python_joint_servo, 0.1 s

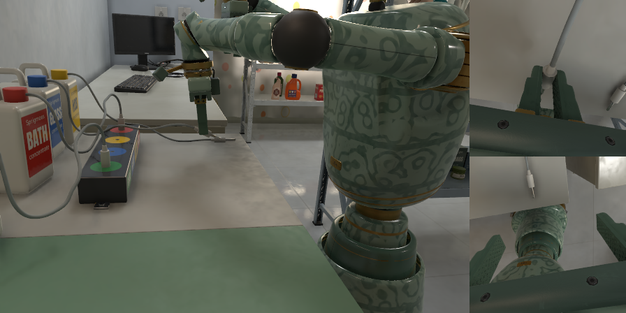R joints 132 40 -88 112 -105 125 -150, 422 -159 245, 0 0 -100, 0 -100 0, 110. L joints 108 10 -93 78 138 -113 98, 523 17 78, -11 2 -99, -12 -99 -1, 14. Torso joints 234. Camera 655 841 296, -23 -92 -32, -97 23 5
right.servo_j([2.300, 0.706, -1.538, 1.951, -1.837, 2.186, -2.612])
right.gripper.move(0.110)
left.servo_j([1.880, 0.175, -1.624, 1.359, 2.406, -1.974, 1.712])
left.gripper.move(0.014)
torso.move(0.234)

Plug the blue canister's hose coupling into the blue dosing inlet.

left.servo_j([1.893, 0.237, -1.601, 1.453, 2.224, -1.897, 1.715])
left.gripper.move(0.000)
